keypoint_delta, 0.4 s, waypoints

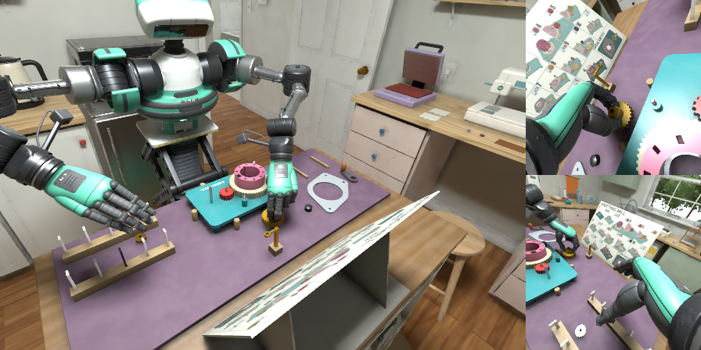R -253 381 412, 36 89 29, 87 -21 -44, 96, tips 15 -12 123, 21 104 125, 4 106 126, -13 106 122, -27 101 104. L 49 498 550, 0 100 -1, -1 1 100, 17, tips 16 -32 124, 23 -64 126, 6 -63 125, -10 -41 57, -22 -41 52. Base. Camera 558, 2 57 82, 100 -4 0

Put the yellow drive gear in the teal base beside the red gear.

R500500500t500500501i500502500m500499500l500503498 L469440506500500486497500516t502481493i499512496m500508497r500499499l500499499 B500500500
